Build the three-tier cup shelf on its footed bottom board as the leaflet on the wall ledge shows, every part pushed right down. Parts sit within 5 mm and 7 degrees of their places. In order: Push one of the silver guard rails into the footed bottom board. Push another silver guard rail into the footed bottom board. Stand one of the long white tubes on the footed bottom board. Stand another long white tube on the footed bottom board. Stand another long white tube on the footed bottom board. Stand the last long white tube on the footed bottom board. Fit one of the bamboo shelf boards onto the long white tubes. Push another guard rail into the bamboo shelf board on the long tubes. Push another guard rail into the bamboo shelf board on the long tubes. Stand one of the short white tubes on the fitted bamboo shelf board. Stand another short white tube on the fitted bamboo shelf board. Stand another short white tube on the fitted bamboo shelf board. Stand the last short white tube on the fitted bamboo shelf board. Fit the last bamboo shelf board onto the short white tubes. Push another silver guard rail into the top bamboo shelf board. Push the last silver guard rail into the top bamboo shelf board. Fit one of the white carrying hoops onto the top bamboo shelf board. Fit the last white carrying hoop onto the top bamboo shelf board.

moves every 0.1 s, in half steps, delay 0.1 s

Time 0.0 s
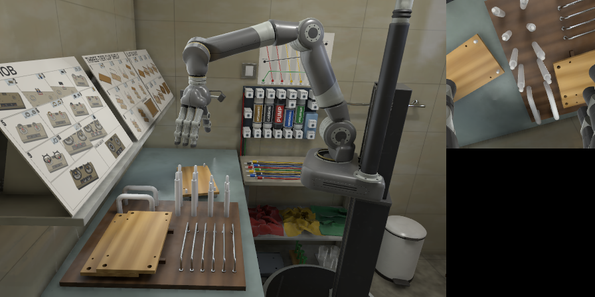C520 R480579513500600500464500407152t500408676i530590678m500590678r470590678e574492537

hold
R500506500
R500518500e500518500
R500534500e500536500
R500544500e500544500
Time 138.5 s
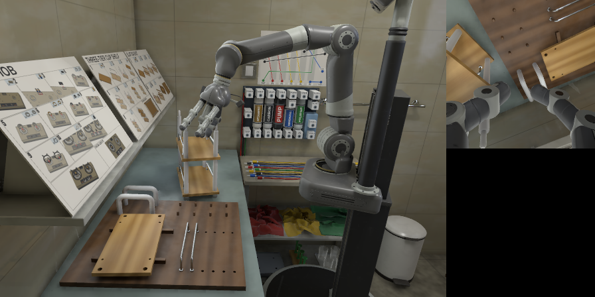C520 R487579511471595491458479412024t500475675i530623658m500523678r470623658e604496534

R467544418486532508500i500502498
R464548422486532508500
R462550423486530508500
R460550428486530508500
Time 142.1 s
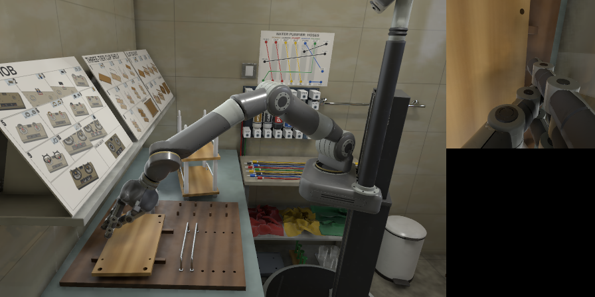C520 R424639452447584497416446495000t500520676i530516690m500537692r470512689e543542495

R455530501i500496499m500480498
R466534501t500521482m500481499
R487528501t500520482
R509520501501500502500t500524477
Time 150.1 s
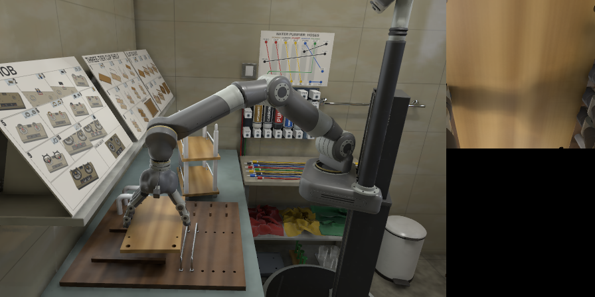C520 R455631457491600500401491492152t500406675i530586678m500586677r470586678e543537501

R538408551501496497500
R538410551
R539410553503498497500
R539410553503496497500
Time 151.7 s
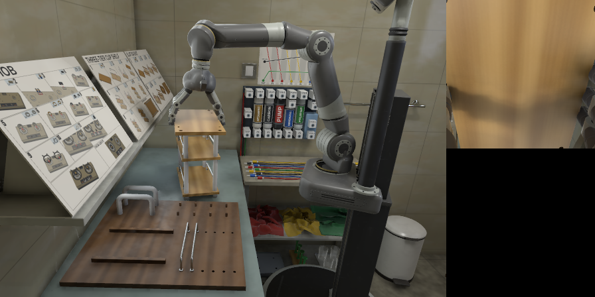C520 R479565516492600501402492482152t500406675i530586678m500586677r470586678e582501530

R487490607502498499500
R490494608500498500500
R490496608500498500500
R490498608500498500500m500485504r500484504
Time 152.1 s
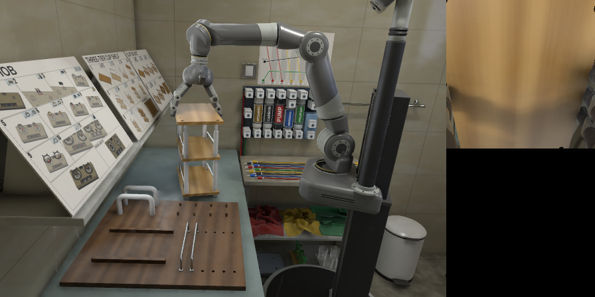C520 R476564540493600501402493480152t500406675i530586678m500586677r470586678e580502535

R492498607500498500500
R493500606499498498500
R494506602499498498500
R493514589500498500500
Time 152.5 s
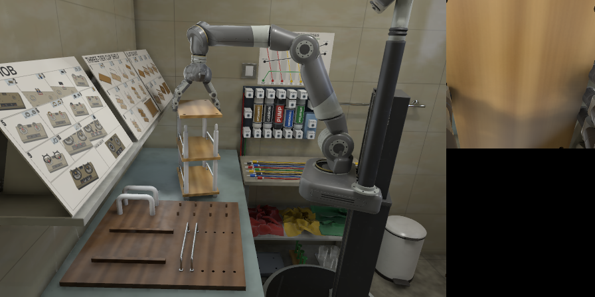C520 R474564563494600500403494478152t500406675i530586678m500586677r470587678e575504541

R495524562
R499532530
R500530506501500502500
R501516497
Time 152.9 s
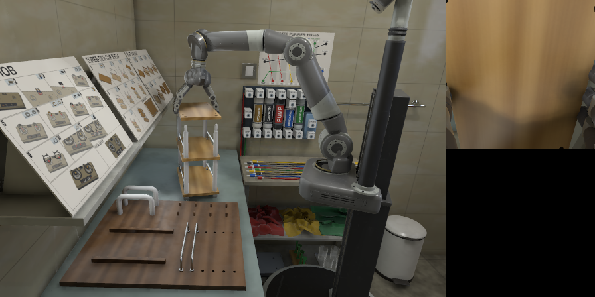C520 R473571575494600499403494477152t500406675i530586678m500586677r470587678e572506546

hold
hold
hold
hold
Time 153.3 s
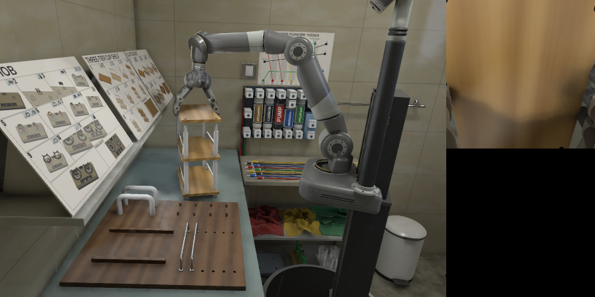C520 R473572575493600500403493477152t500406675i530586678m500586677r470587678e572506546

R502504499
R502510499499500498500
R502512499
R501512502
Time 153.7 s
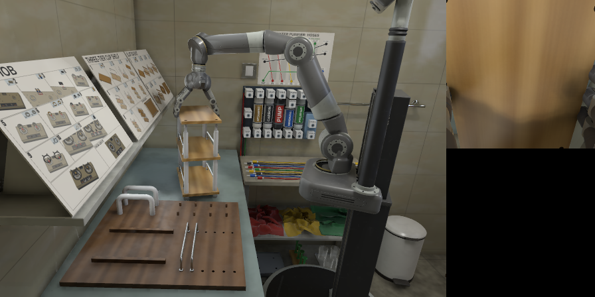C520 R473574575494600499403494477152t500406675i530586678m500586677r470587678e572506546

R501512502
R502510499
R502504499
R500498500
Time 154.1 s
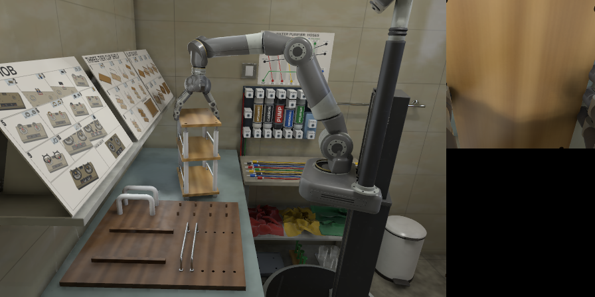C520 R473577575494600499403494477152t500406675i530586678m500586677r470587678e572506546

hold
hold
R502508499
R502520499
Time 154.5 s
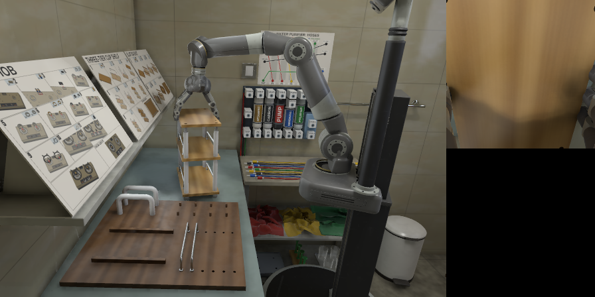C520 R473577575494600499403494477152t500406675i530586678m500586677r470587678e572506546

R502524499
R500522500
R500512500
hold
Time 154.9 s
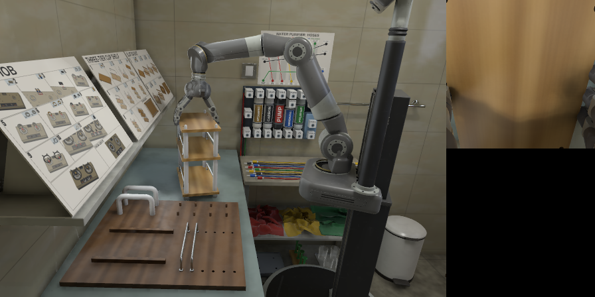C520 R473583575494600499403494477152t500406675i530586678m500586677r470587677e572506546

hold
hold
R502502499t500514505i500491502m500492502r500492502
Rt500499500i500500501m500500501r500500501
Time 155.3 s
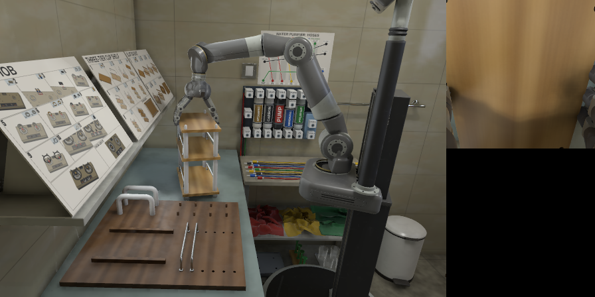C520 R473583575494600499403494477152t500406675i530586678m500587677r470587677e572506546

R500502500t500498499i500501500m500501500r500501500
Rt500498499i500502500m500502500r500502500
Rt500498498i500503500m500503500r500503500
Rt500493496i500510497m500510497r500509497
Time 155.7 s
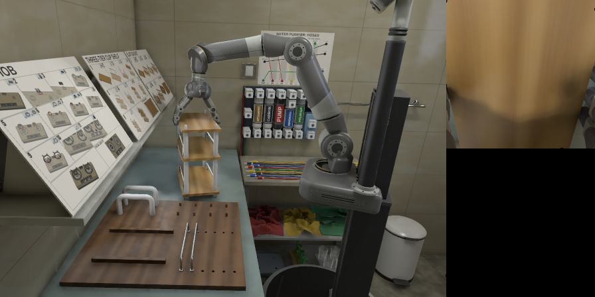C520 R473583575494600499403494477152t500403674i530589677m500590677r470590677e572506546

Rt500493496i500508497m500508497
Rt500497499
Rt500501501i500501499m500501499
hold
